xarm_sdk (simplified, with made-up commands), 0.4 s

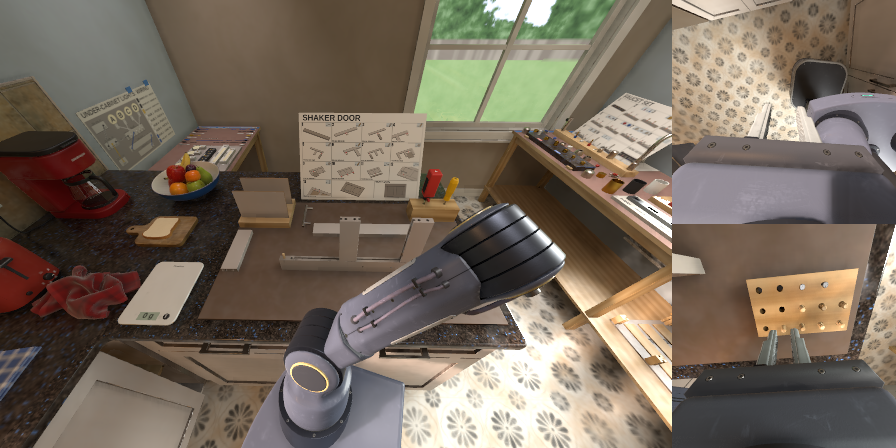R -272 -516 984, 0 0 -100, -96 -26 0, 18. L 199 329 1126, 0 0 -100, 0 -100 0, 36. Base. Head -73 45. Camera -8 -79 1594, 20 -68 -70, -96 -28 0
right.set_servo_cartesian([-272.1, -516.1, 984.1, -179.9, 0.0, -74.7])
right.set_gripper_position(142)
left.set_servo_cartesian([198.6, 328.8, 1126.2, 180.0, -0.2, 0.0])
left.set_gripper_position(277)
base.move(0.0, 0.0, 0.0)
head.move(-73.5, 44.8)

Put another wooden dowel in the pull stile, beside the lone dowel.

right.set_servo_cartesian([-271.8, -516.3, 981.9, -179.8, 0.0, -74.7])
left.set_servo_cartesian([198.3, 328.7, 1126.3, 180.0, -0.1, 0.1])
